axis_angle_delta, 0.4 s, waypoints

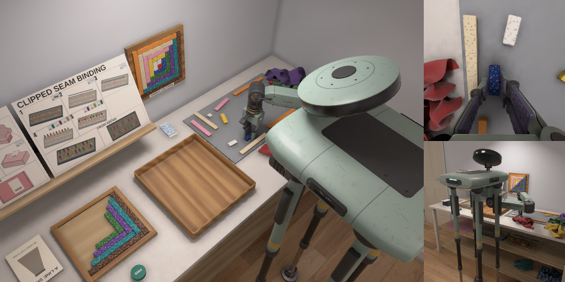R 549 -130 33, 0 0 -100, 99 16 0, 21. Base. Camera -213 710 1203, 52 -42 -74, -61 -79 2

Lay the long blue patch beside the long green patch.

position: 0.1 2.0 4.6; rotation: -0.01 -0.03 -1.00 3.5; gripper: 1.1
base: 0.0 0.0 0.0
